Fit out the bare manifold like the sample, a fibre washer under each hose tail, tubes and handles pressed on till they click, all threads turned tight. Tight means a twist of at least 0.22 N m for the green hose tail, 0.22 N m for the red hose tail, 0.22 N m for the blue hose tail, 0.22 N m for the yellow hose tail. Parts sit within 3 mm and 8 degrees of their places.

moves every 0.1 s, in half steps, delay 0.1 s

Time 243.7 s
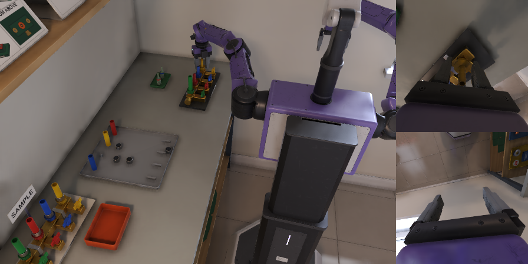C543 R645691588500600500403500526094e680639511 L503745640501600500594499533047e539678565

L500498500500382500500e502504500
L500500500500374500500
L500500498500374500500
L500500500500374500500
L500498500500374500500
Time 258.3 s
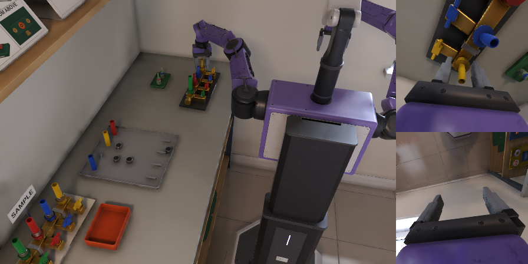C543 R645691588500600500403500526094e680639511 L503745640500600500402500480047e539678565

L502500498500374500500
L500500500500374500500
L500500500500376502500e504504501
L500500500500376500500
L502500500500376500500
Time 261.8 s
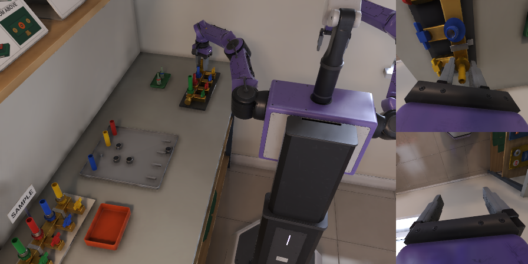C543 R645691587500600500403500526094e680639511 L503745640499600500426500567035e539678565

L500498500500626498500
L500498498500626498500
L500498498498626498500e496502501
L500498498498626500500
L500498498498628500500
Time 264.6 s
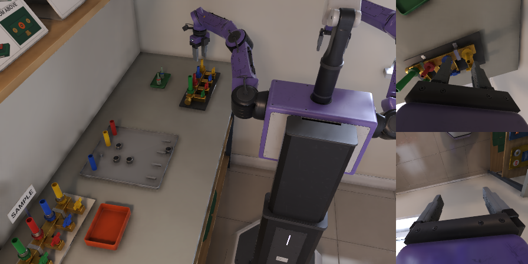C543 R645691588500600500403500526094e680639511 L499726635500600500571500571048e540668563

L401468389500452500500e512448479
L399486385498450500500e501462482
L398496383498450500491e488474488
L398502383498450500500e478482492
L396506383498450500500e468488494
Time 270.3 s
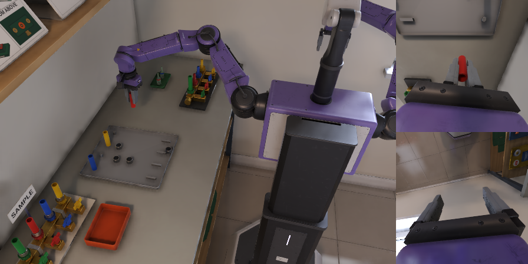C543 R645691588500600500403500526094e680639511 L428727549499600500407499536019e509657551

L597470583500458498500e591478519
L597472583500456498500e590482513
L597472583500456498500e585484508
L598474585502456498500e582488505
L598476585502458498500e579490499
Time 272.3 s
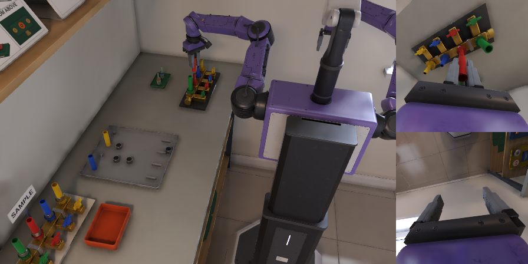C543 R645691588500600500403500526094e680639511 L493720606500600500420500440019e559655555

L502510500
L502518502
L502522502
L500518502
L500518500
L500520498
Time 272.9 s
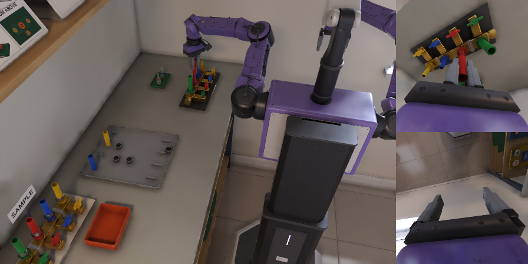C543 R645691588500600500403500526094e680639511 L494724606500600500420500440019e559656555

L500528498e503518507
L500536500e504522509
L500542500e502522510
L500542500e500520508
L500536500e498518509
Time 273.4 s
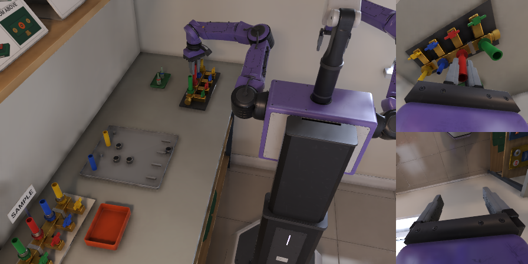C543 R645691588500600500403500526094e680639511 L494731606500600500420500440019e560660557

L500528500e501514506
L500522500e501510504
L500522500e501510504
L500526500e501514504
L500530500
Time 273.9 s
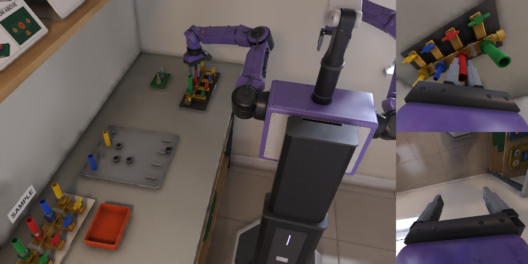C543 R645691587500600500403500526094e680639511 L494736606500600501420500440019e560662558

L500532500
hold
hold
L500516500
L500502500
L500498500
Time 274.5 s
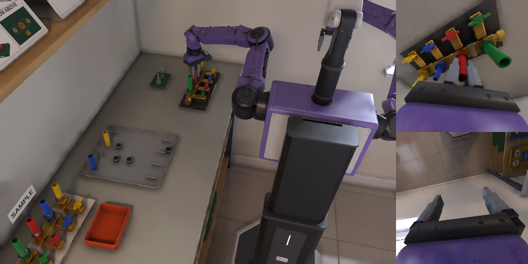C543 R645691587500600500403500526094e680640511 L494736606500600500420500440019e560663558

L500494500
hold
hold
hold
L502494500502500500517
hold
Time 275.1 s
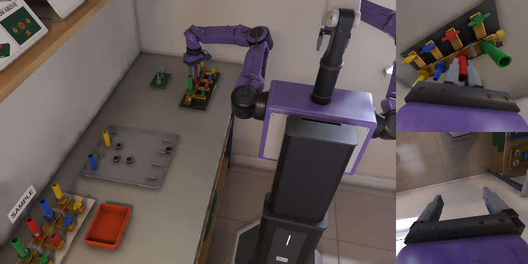C543 R645691588500600500403500526094e679640511 L494736606500600499420500440019e560662558

hold
hold
L500490500
L498468500
L497438496e500476490
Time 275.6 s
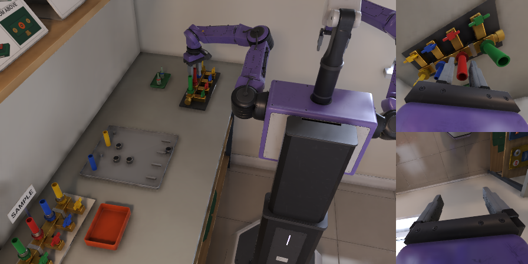C543 R645691588500600500403500526094e680640511 L494735606501600500420501440036e560661558

L494414491e499466484
L480410471500494502500e496458480
L457422445503484504500e492458481
L436446419503478504500e489468486
L423468405503474504500e484478491
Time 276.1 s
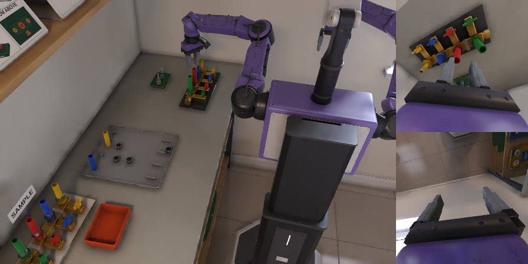C543 R645691588500600500403500526094e680639511 L490717601499600501423500437036e559653554

L420484399503472504500e479484496
L420494399505472503500e474490501
L420500399503472506500e468494504
L420506399503472506500e460496506
L419510397503472506503e454498507
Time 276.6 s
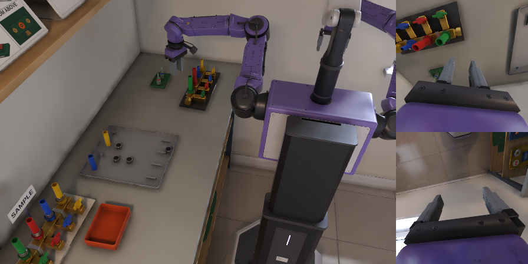C543 R645691588500600500403500526094e680639511 L472713578496600504438501421036e554649553

L419512397503472506500e447502508
L417514398502472508500e440504507
L418514400502472508500e434506507
L420516399501472506500e427506504
L420518399501472506500e423508501
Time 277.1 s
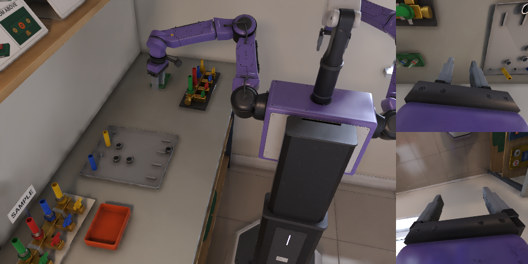C543 R645691588500600500403500526094e680640511 L453715554491599505458501409039e541649554

L420520399502472508500e418510495
L418522400502472508500e415512490
L419522397502472508500e411514484
L419522397500474508500e408518479
L420524399500474508500e410522475
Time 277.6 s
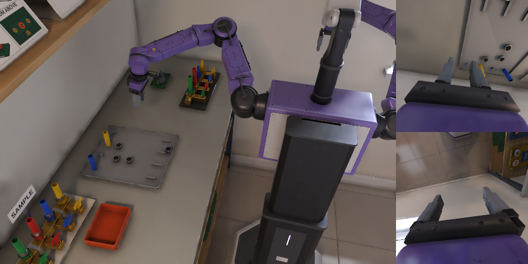C543 R645691588500600500403500526094e680640511 L434720530485599504480501402039e521651552

L418526400500472508500e408524469
L418526400500472508500e409526460
L420528399499472506500e412528454
L420528399500472508500e415536451
L420528399500472508500e418538444
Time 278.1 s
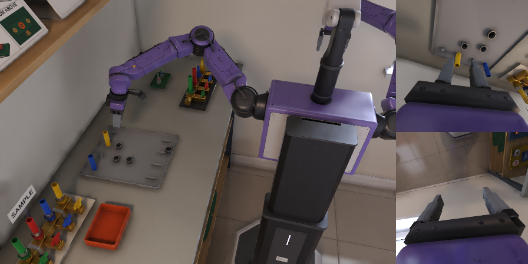C543 R645691588500600500403500526094e680640511 L415726506480598500502500400039e499656544

L420530401500474508500e421544440
L423530405499476506500
L431530416497478507500
L444526429497480507500
L458526449499486506500
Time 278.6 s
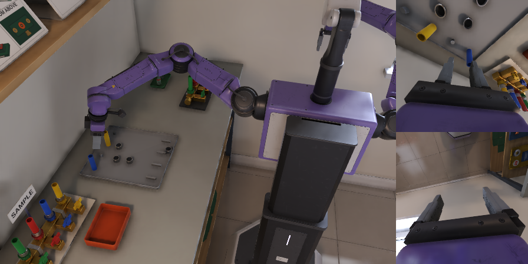C543 R645691587500600500403500526094e680639511 L397733484476597495523500403039e481666529

L472526471501492504500
L485522487501496504500
L493512495498498502500
hold
hold
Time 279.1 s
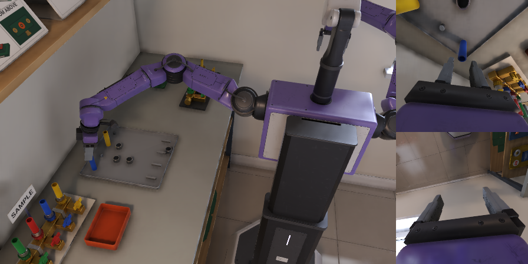C543 R645691587500600500403500526094e680639511 L391739476474596492530500405039e476672523

hold
L502522502
L503544504
L500556502
L498552502500500502500
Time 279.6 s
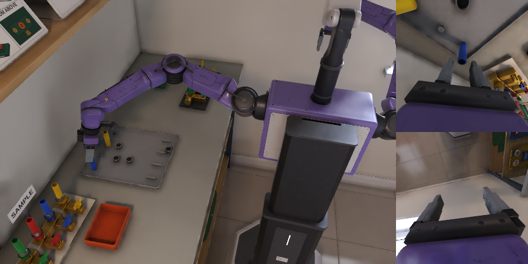C543 R645691587500600500403500526094e680639511 L391742476474596492530500405039e476672523

L500540500
L502526500
L502514500
L502510502
L500506500
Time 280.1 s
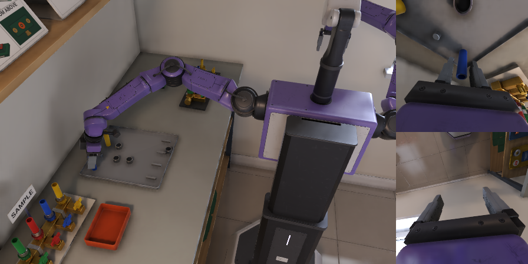C543 R645691588500600500403500526094e680639511 L391751476473596492530500405039e475675522

hold
hold
L500500500500500500461
hold
hold
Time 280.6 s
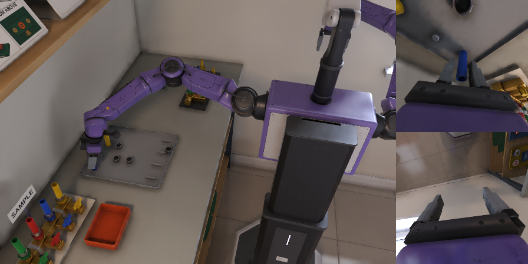C543 R645691588500600500403500526094e680639511 L391752477473596492530500405021e475675522

hold
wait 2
L502476500
L502452502
L511426514
L524416532
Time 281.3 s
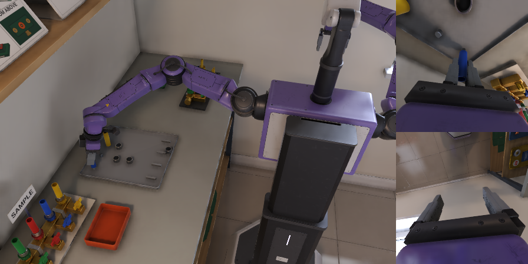C543 R645691588500600500403500526094e680639511 L391747477473596492530500404020e476673523

L544418559e548454560
L558428579
L569442593
L572452600
L575460602e589466569
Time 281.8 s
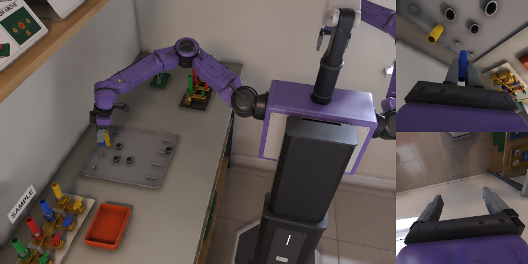C543 R645691588500600500403500526094e680639511 L403730493472596492530500405020e488663536

L575464602e591474562
L577466603e596480557
L577470605e599484550
L577472605e600488542
L577474603e601492536
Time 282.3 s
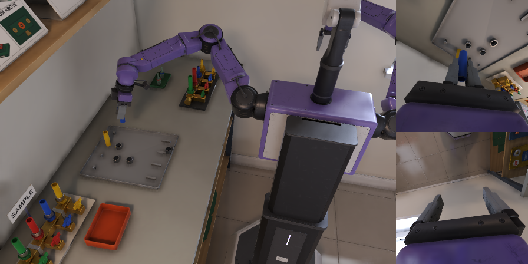C543 R645691588500600500403500526094e680639511 L420721517473596492530500405020e510656551

L577476605e599496528
L577476605e598498522
L577478605e594500514
L577480605e591502509
L577482605e586504504
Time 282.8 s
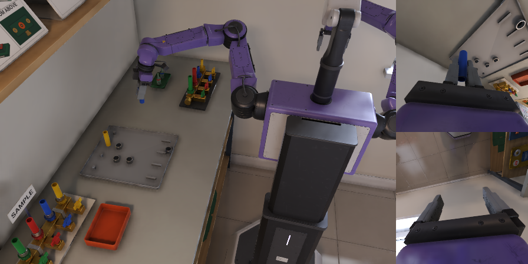C543 R645691588500600500403500526094e680639511 L438715541473596492530500405020e534655558

L578484607e579506499
L578484607e575506496
L578486607e566506493
L578486607e559506491
L577490605e551506490
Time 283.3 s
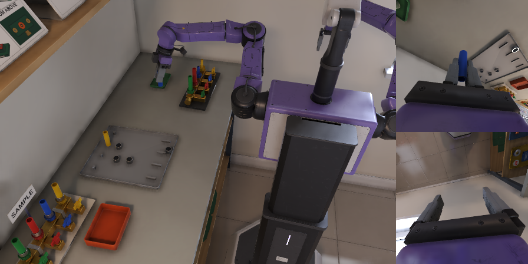C543 R645691588500600500403500526094e680639511 L456712566473596492530500405020e552657558

L577490605e543508492
L578492607e535506493
L578494607e527508495
L578496607502502500500e518506497
L577498605e510508500
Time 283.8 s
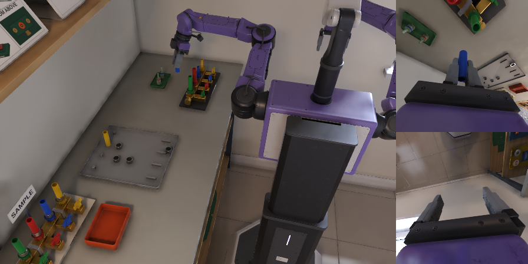C543 R645691588500600500403500526094e680639511 L474709591473596492530500405020e562659556

L575502606e503510504
L573508602e493512507
L569514597e488516510
L558520580e486518513
L545526563
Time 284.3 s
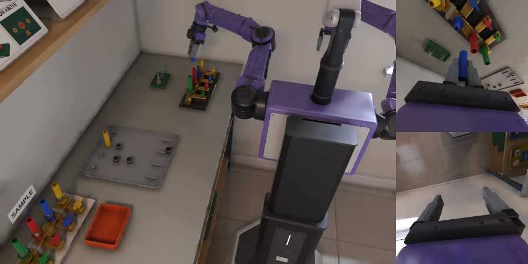C543 R645691588500600500403500526094e680640511 L492711615473596492529500404020e563662557

L528534537
L514536520
L503528506
L500518502
hold
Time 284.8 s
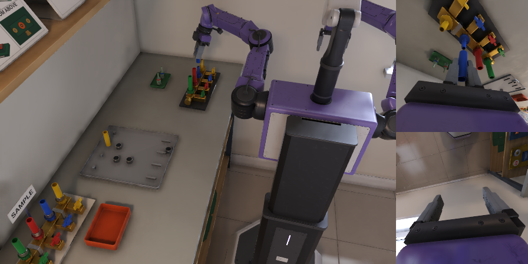C543 R645691588500600500403500526094e680639511 L497718622473596492529501404020e561666559

hold
hold
L498512498
L498524498498500500500
L500528498
L500522500
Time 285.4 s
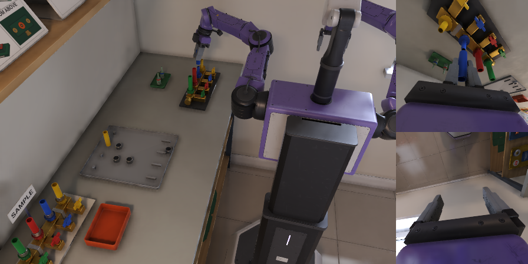C543 R645691587500600500403500526094e680639511 L496721622473596492529500404020e561667559

L500518500
L500518500
L500526500e503516504
L500536500e503522506
L500542500e505526505
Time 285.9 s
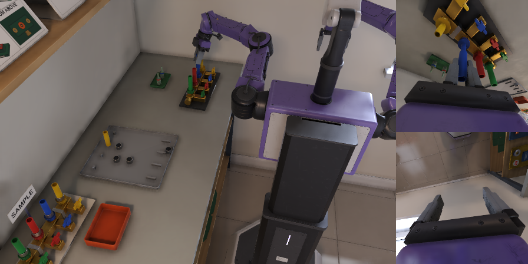C543 R645691587500600500403500526094e680639511 L496726622473596492529500404020e562669560

L500542500e505522503
L500536498e503518504
L500528498e502512502
L500522500e500512502
L500520500e500512502
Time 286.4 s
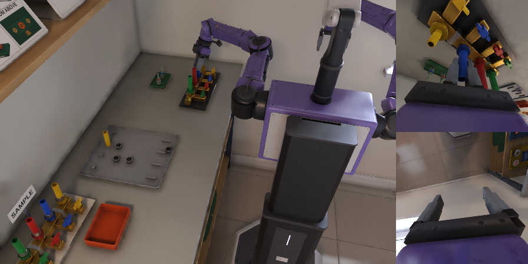C543 R645691588500600500403500526094e680639511 L496735622473596492529500404020e562674561

L500526500500500498500
L500530500
hold
L500530500
hold
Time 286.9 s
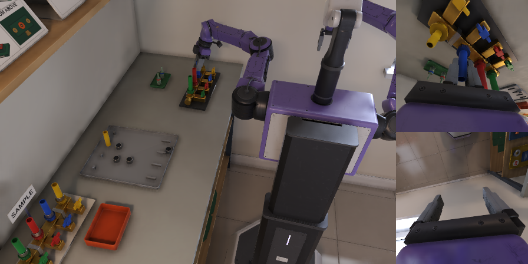C543 R645691587500600500403500526094e680640511 L496735622472596493529501404020e562675561

hold
L500514500
L500502500
L500498500
L500494500
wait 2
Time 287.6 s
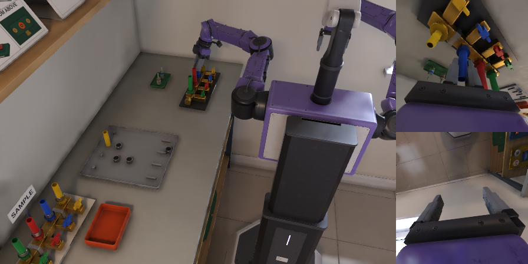C543 R645691588500600500403500526094e679640511 L496735622473596493529501404020e563674561

L500494500498500498516
hold
hold
hold
L500496498500500500500
L500478498
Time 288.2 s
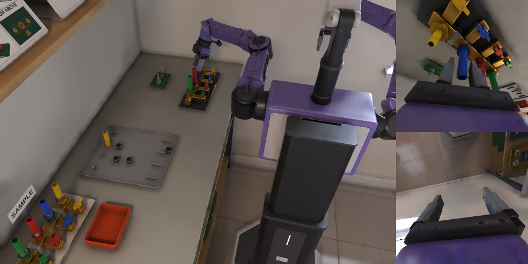C543 R645691587500600500403500526094e679640511 L496734622473596492529500404036e562674561

L500452498
L502424500e495468495
L497406494e494462491
L479412476500502500500
L456430449500504498500
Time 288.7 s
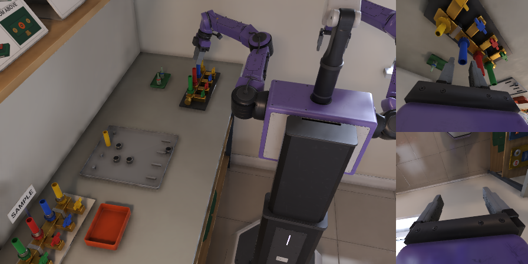C543 R645691588500600500403500526094e680639511 L496722622473596492529500404036e562668559

L435460425501506496500
L422486411501508496500e500478492
L416504404501508496500e495490497
L416510404499508496503e484494503
L416512404499508496500e476492505
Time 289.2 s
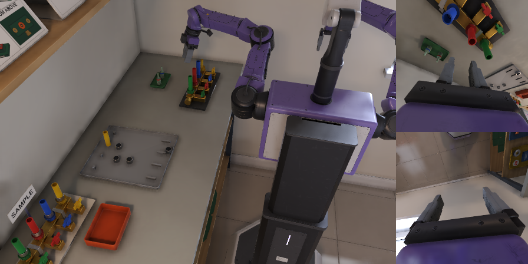C543 R645691587500600500403500526094e680640511 L482713605476597494524500403036e561661557

L416514404499508496500e468488504
L416516402502508498500e460490506
L416518402501508496500e452494507
L416518404501508496500e442494507
L417520406499508496500e434494507
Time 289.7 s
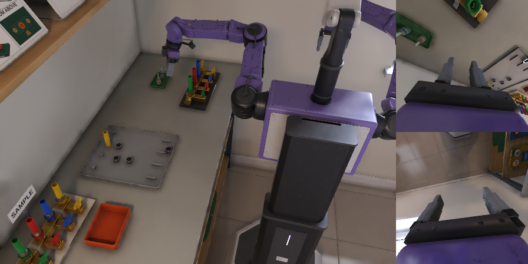C543 R645691587500600500403500526094e680640511 L462717583479598497517501402039e553658558

L416520404500508498500e427494504
L416520404500508498500e423496501
L416520404501508496500e416498496
L418522404501510496500e409500491
L419524406499510496500e406502486
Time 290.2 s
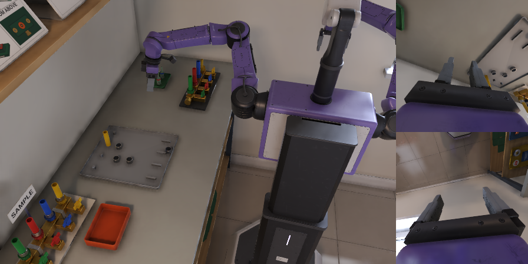C543 R645691588500600500403500526094e680640511 L442722560482598498511500401039e535657558

L416524404500508498500e404506480
L417524406500508498500e401510472
L418524404500508498500e399512464
L419526406499508496500e400516458
L419526406501508496500e401520450
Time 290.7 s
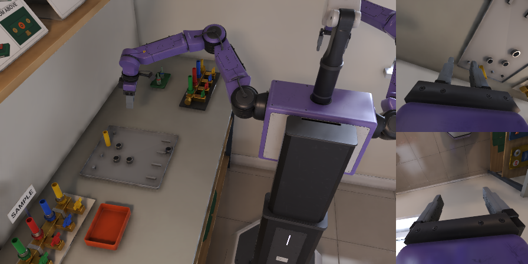C543 R645691588500600500403500526094e680640511 L423727538486599500503500400039e512658553

L419526410502508498500
L425526415500508498500
L435524427500506498500
L448522441
L466524462500502500500
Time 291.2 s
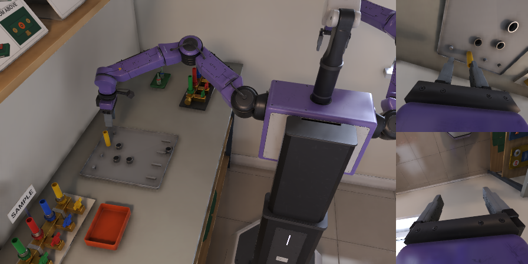C543 R645691587500600500403500526094e680640511 L405734517490599501497500400039e490663539

L480524479
L492518491
hold
hold
hold
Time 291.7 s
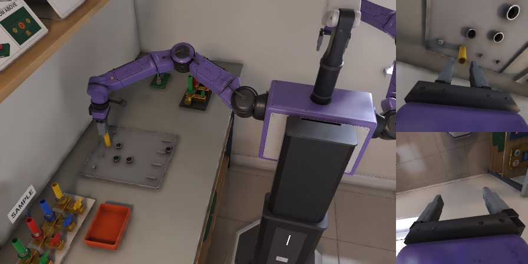C543 R645691588500600500403500526094e680640511 L400739511490599501496500400039e484667534

L500522502500502500500
L500544502e497522505
L500558500
L498554500
L500542500
